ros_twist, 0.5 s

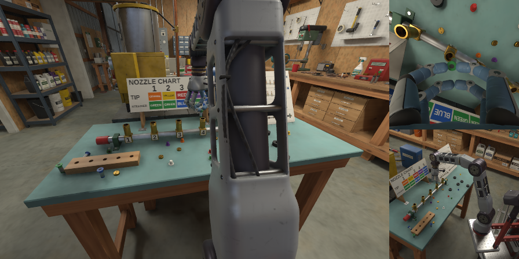R 740 -355 131, 0 1 -100, 9 100 1, 13, tips 18 -18 131, 18 11 131, -18 8 130, -18 -8 129. Base. Head -47 27. Camera 312 123 366, 61 -65 -46, -73 -68 0

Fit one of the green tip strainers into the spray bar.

twist: {linear: {x: 0.000, y: -0.006, z: -0.001}, angular: {x: 0.00, y: 0.00, z: 0.00}}
gripper: {position: 0.000}
thumb: {thumb_x: 0.000, thumb_y: -0.002, thumb_z: 0.000}
index: {index_x: 0.000, index_y: 0.000, index_z: 0.000}
middle: {middle_x: 0.000, middle_y: 0.003, middle_z: 0.003}
ring: {ring_x: 0.000, ring_y: -0.002, ring_z: 0.002}
cmd_vel: {linear: {x: 0.000, y: 0.000}, angular: {z: 0.000}}
head: {pan: 0.00, tilt: 0.00}
